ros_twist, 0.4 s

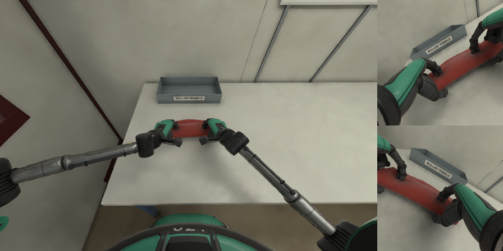R 497 -85 825, 28 24 -93, 95 7 31, 43, tips 15 18 124, 24 76 126, 6 76 125, -10 40 66, -22 39 59. L 488 66 826, 28 -25 -93, -95 9 -31, 43, tips 15 -18 124, 23 -76 125, 6 -76 125, -10 -40 66, -22 -39 60. Base. Head 0 46. Camera 113 0 1340, 64 0 -77, 0 -100 0

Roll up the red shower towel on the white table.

right_twist: {linear: {x: 0.014, y: 0.000, z: -0.005}, angular: {x: 0.00, y: -0.12, z: 0.00}}
right_gripper: {position: 0.031}
right_thumb: {thumb_x: 0.001, thumb_y: 0.022, thumb_z: -0.001}
right_index: {index_x: 0.000, index_y: -0.019, index_z: -0.001}
right_middle: {middle_x: 0.000, middle_y: -0.016, middle_z: -0.001}
right_ring: {ring_x: 0.000, ring_y: 0.001, ring_z: -0.003}
right_little: {little_x: 0.000, little_y: 0.000, little_z: 0.000}
left_twist: {linear: {x: 0.012, y: -0.001, z: -0.007}, angular: {x: -0.01, y: -0.14, z: 0.03}}
left_gripper: {position: 0.021}
left_thumb: {thumb_x: 0.000, thumb_y: -0.030, thumb_z: 0.000}
left_index: {index_x: 0.000, index_y: 0.024, index_z: -0.001}
left_middle: {middle_x: 0.001, middle_y: 0.024, middle_z: -0.001}
left_ring: {ring_x: 0.000, ring_y: 0.000, ring_z: 0.000}
left_little: {little_x: 0.000, little_y: 0.000, little_z: 0.000}
cmd_vel: {linear: {x: 0.000, y: 0.000}, angular: {z: 0.000}}
head: {pan: 0.00, tilt: 0.00}
